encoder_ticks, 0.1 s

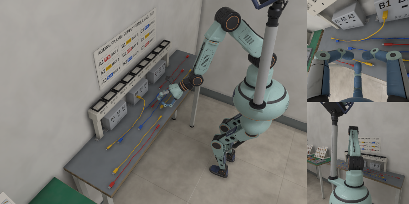R joints -47 34 122 15 -38 148, 407 437 127, 62 53 -58, -19 -61 -77, 21, tips 0 -18 132, 16 10 133, -16 9 133. Torso joints 278. Base. Camera -125 1416 1178, 37 -62 -69, -86 -51 0
1509,2438,3440,2215,1616,3729,21,0,-18,132,16,10,133,-16,9,133,278,0,0,2048

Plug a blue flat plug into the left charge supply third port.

1542,2435,3423,2041,1677,3701,21,0,-18,132,16,10,133,-16,9,132,278,0,0,2048
